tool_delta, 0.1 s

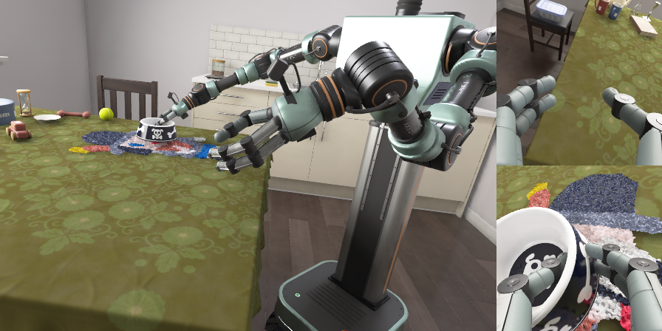R -358 341 1351, -73 58 -37, -33 17 93, 17, tips 0 -16 145, 12 14 146, -12 24 146. L -23 138 454, -85 52 3, -8 -19 98, 52, tips 0 35 145, 12 -34 146, -12 -34 146. Camera 417, 4 34 94, 99 -10 0

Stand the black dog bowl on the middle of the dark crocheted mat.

R495504502501499501485t500521489i500484493m500483494 L500500500500500500501t500500500i500500500m500500500
